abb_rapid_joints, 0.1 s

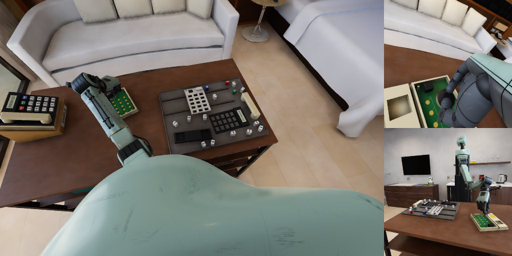R joints -19 38 73 -25 -80 55, 795 179 886, 12 13 -98, 82 -57 2, 5, tips 22 37 129, 24 70 131, 8 53 79, -14 51 70. Torso joints 605. Base. Head -20 60. Camera 92 -23 1567, 46 -17 -87, -35 -94 0
MoveAbsJ [-19.4,37.6,73.3,-25.2,-80.1,54.7], vmax, fine, tool0;
g_MoveTo 5.1;
Set_thumb [22.4,37.3,129.4];
Set_index [24.3,70.1,131.2];
Set_middle [8.2,52.9,78.8];
Set_ring [-13.5,50.5,69.7];
Set_torso [604.5];
Set_base [0.0,0.0,0.0];
Set_head [-20.2,60.4];

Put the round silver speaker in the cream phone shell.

MoveAbsJ [-23.1,40.9,66.0,-26.4,-76.6,59.0], vmax, fine, tool0;
g_MoveTo 0.0;
Set_thumb [22.9,42.3,127.5];
Set_index [25.1,66.0,129.1];
Set_middle [8.2,52.9,79.2];
Set_ring [-13.6,50.7,69.9];
